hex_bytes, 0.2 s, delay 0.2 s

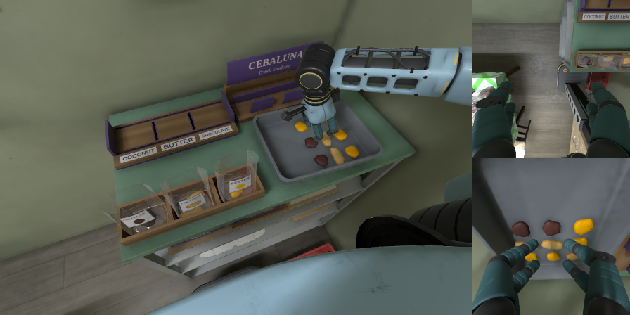R 235 478 406, 35 93 9, -25 0 97, 36, tips 18 -27 131, 19 26 131, -19 26 131, -19 -26 131. L -394 196 81, 0 100 0, 94 0 34, 112, tips 19 66 131, 19 -66 131, -19 -66 131, -19 66 131. Base. Head -20 57. Camera 1417, 0 84 54, 100 0 0

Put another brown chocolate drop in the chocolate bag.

7DE80590A7F97FF7E4AC2800800800800800800800800800800800800800800800800800800000800800800800800800800800800800800800800800800800800
